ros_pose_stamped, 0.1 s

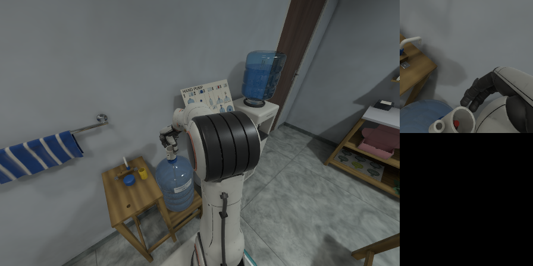R 606 -119 131, -1 -2 -100, 99 12 -1, 68, tips 21 22 176, 33 111 178, 9 111 177, -14 57 94, -31 56 84. Base. Camera 11 104 698, 64 -48 -60, -60 -80 0
pose: {position: {x: 0.6057, y: -0.1188, z: 0.1307}, orientation: {x: 0.664, y: 0.748, z: -0.009, w: 0.002}}
gripper: {position: 0.0679}
thumb: {thumb_x: 0.0212, thumb_y: 0.0220, thumb_z: 0.1763}
index: {index_x: 0.0334, index_y: 0.1109, index_z: 0.1781}
middle: {middle_x: 0.0089, middle_y: 0.1114, middle_z: 0.1774}
ring: {ring_x: -0.0140, ring_y: 0.0570, ring_z: 0.0937}
little: {little_x: -0.0306, little_y: 0.0555, little_z: 0.0842}
base: {forward: 0.0000, left: 0.0000, turn_left: 0.000}

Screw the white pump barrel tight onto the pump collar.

pose: {position: {x: 0.6077, y: -0.1191, z: 0.1278}, orientation: {x: 0.589, y: 0.808, z: 0.000, w: 0.001}}
gripper: {position: 0.0680}
index: {index_x: 0.0340, index_y: 0.1108, index_z: 0.1781}
middle: {middle_x: 0.0089, middle_y: 0.1118, middle_z: 0.1774}
ring: {ring_x: -0.0143, ring_y: 0.0573, ring_z: 0.0929}
little: {little_x: -0.0295, little_y: 0.0555, little_z: 0.0837}
base: {forward: 0.0000, left: -0.0001, turn_left: 0.000}
